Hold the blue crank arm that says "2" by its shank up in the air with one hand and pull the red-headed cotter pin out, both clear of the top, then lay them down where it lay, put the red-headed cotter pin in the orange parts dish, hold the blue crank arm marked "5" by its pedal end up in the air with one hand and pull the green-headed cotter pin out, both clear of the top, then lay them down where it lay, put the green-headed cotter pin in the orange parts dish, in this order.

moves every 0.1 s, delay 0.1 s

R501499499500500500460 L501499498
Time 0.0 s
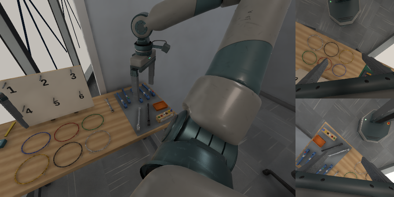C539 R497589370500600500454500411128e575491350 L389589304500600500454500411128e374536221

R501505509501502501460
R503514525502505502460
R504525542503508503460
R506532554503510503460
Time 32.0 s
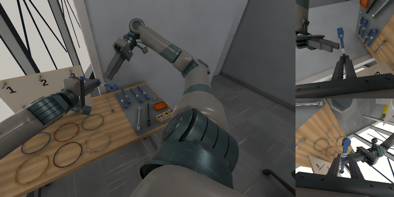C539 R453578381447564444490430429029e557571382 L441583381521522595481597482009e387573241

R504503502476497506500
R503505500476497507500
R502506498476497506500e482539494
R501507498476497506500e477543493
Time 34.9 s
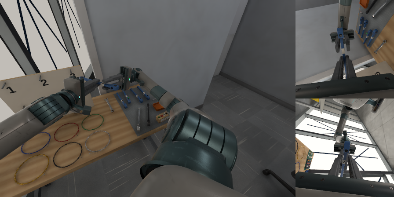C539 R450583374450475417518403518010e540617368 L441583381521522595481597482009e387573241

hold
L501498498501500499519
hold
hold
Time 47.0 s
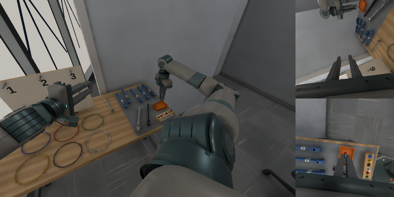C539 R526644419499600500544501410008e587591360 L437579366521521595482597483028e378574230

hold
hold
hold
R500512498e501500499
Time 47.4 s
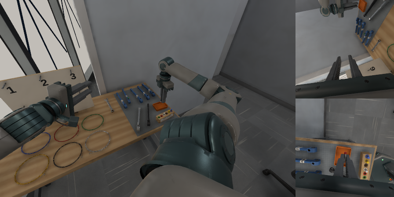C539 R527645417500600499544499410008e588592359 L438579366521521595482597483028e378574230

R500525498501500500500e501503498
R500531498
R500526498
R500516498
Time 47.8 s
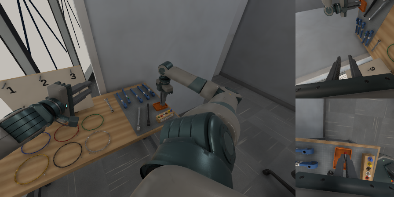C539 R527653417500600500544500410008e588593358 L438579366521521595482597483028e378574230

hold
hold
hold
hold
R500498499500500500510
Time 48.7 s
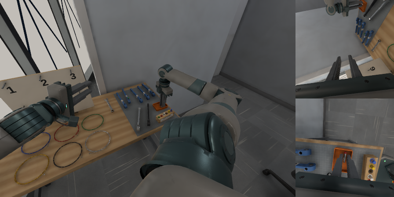C539 R527655417500600500544500410015e588594358 L437579366521521595482597483028e378574230

R500470499
R494457503502503503500
R482457510504508507500
R472469517506513511515
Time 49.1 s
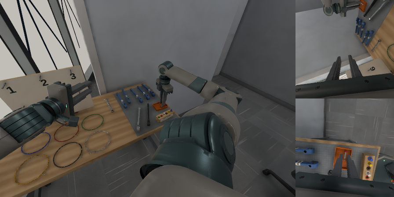C539 R526648417499600501543501410015e588593358 L438579366521521595482597483028e378574230

R465483522508516513500
R462494524509517515500
R461500525509518515500
R461502525509518516500
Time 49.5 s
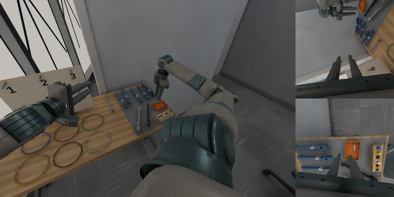C539 R516641424487599510528513405030e585594360 L438579366521521595482597483028e378574230

R462502525509518516500
R461502525510518516500
R461501525510518516500e488517499
R461500526509518515500e484516502
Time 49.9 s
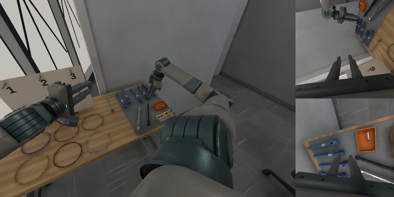C539 R504642432474594523504525403030e582600360 L438579366521521595482597483028e378573230

R461500526507520514500e479512507
R461500525503521511500e472507514
R462499524498523507500
R463498522495523505500
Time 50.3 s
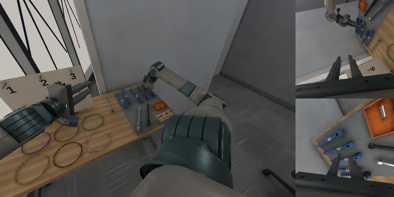C539 R489643442467587538476531408030e573603364 L438579366521521595482597483028e378574230

R465497521492523503500
R467497520491523502500
R469496520491522502500e450487526
R470497519491522502500e446494521
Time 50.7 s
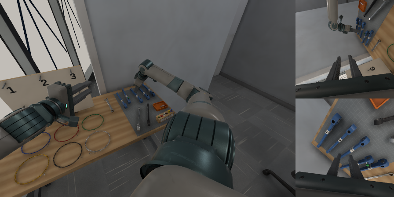C539 R479643449473589538454523414030e562600371 L438579366521521595482597483028e378574230

R469497518492521502500e441500517
R468497518491522502500
R466496518491522501500
R465496518491523501500
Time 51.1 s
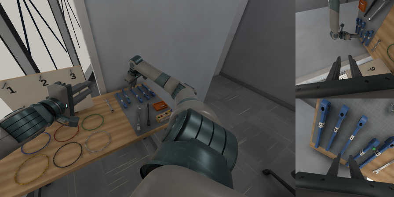C539 R468643456481593533431512428030e538599378 L438579366521521596482597483028e378574230

R465496518491523501500
R465496517491522502500
R467496516492521502500
R472496513493518501500
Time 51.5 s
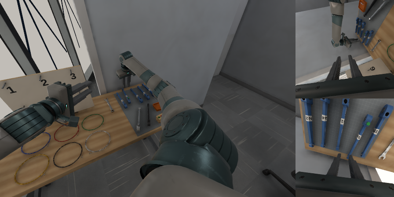C539 R458642462487595527417504445030e520597380 L438579366521521596482597483028e379574230

R482497508496512500500
hold
R498499500
hold
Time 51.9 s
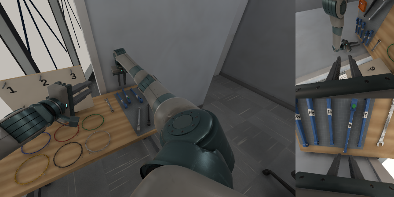C539 R450642466490597522409500459030e504590381 L438579366521521596482597483028e379574230

hold
hold
hold
hold
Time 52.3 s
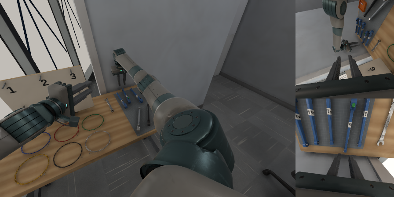C539 R450642466490597523409500459030e504590381 L438579366521521595482597483028e379574230

R501498498 L500499498
hold
hold
L500499499
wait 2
R501515498
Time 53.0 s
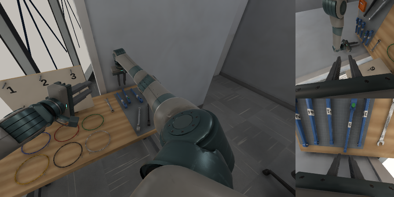C539 R450642466490597523409500459030e504590381 L438579366521521595482597483028e379574230

R502532498
R501542497
R501537498
R500524498
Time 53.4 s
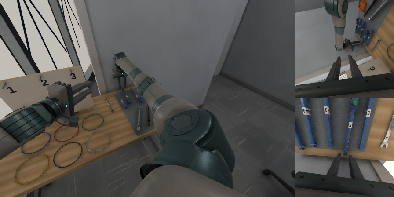C539 R450650466490597523409500459030e504593380 L438579366521521595482597483028e379574230

hold
R501502498
hold
hold
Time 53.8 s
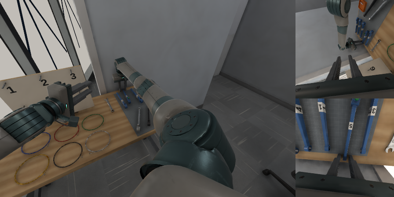C539 R450656466490597523409500459030e503595379 L438579366521521595482597483028e379574230

R501498497
R502499497500500501479
hold
hold
R501498498500500500500
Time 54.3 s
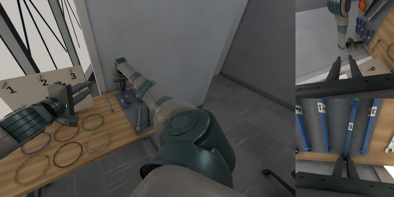C539 R451656466490597523409500459012e504595379 L438579366521521595482597483028e379574230

R501496497501500500500
R502484496503500501500
R503469493505500502500 L501498498
R505454489508500503500
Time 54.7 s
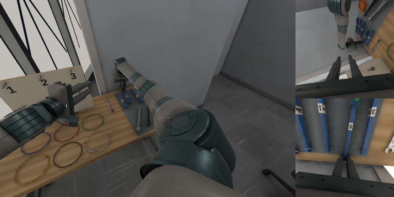C539 R451654466489596525409500459012e508597378 L438579366521521595482597483028e379574229

R507445484509500504500
R510443479509500505505
R512443474509500505500
R514447468509500505500
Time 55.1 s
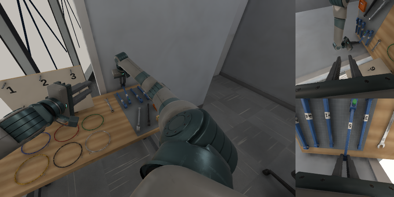C539 R452640462486593534408501460012e518600379 L438579366521521595482597483028e379573229

R516451464509500504500
R517456462509500504500
R516462464508499503500
R512474474505499502500
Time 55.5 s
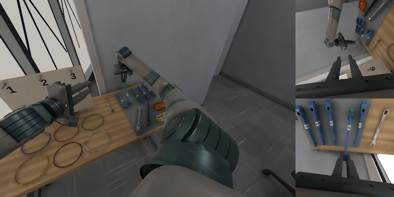C539 R457624452481588544408500460012e534601378 L438579366521521595482597483028e379573229

hold
hold
R501497498500500500490
hold
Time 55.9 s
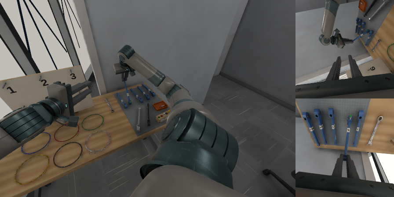C539 R459619445479585548409500459012e540601377 L437579366521521595482597483028e378573230

hold
hold
R500494498499500500500 L500499497499500499496
R496482494497500502500 L500499490495499496500
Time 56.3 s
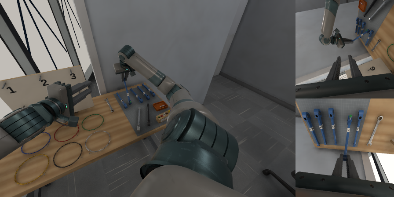C539 R460618445479585548409500459013e540601377 L438579366521521595482597483028e379573230

R492468490494499506500 L499498482491498492500
R485465482491498511500 L499496475487497488500
R479470476488496514500 L499496470484496485500
R474479472486495517500 L499496469482496484500
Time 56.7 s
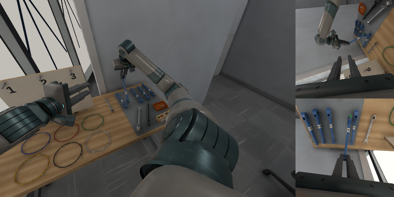C539 R457610442472586542410490458012e537599378 L437579361521529593492596472024e376567226

R473483470485495518500 L499497468482496484500
R473484470484496518500e489508497 L498496467484494484500
R473484468483496517500e495501500 L499495466486492484500
R474484467482495515500e495500500 L498494467491487484500
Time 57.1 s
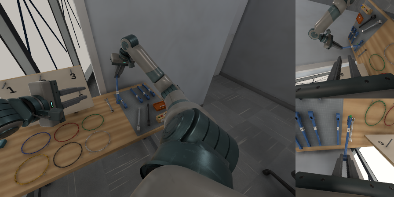C539 R449606434455585527415469457013e533602377 L436578352522541588509590456024e373559223

R476486465481495514500e491503499 L497494470495484486500
R477487464480495513500e493502500 L495493473499481487500
R477488463479496512500e493503499 L494493475501479489500
R477488463478496511500e489505498 L494493475502478489500
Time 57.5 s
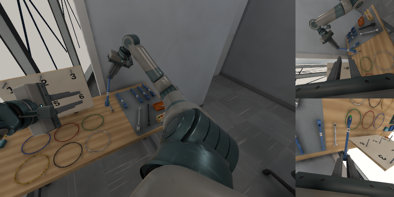C539 R440602424440580507424446462013e532602378 L435577343515545588531582452024e371562219

R478488462478496511500 L494492476503478490500
R478489462477495509500e481509496 L493494478504478490500
R479490462477495507500e486504499 L493497485504478490500
R479491463476495505500e485501500 L493504504503483492500
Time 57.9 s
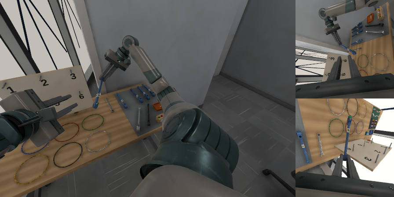C539 R432599412431571486434430474013e528605377 L433575335499542591551578465024e372569220

R480492464475496503500 L494511523501489495500
R480492464475496502500 L496511525
R480493463475496501500e480506496 L498507516
R481492464477496501500e486503498
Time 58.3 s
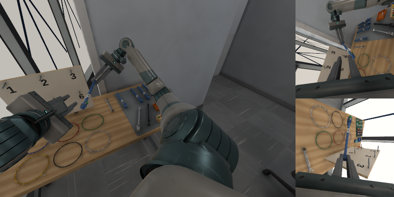C539 R424597399429559462438422494013e521606376 L430577340488541590562575475024e377574227

R484492468479496501500e488503498 L501499499501500500500
R490494478485497500500
hold
R499497495
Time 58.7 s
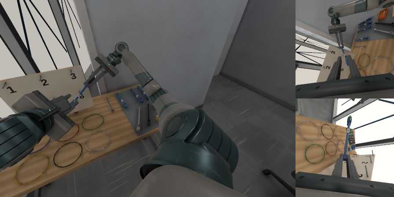C539 R419595390431549447438422508013e518607376 L431578341487540591562575475024e377575227

hold
hold
hold
L500498498
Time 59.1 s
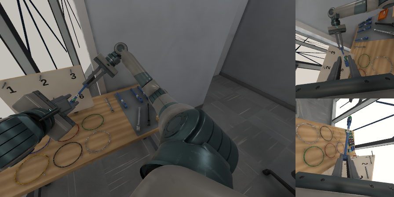C539 R419595390431549447438422508013e518607375 L431578341487540591562575475024e377575227

hold
hold
L501498498
hold
L501498498
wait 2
L494507504504503498500
L489515511507506496500e495528478
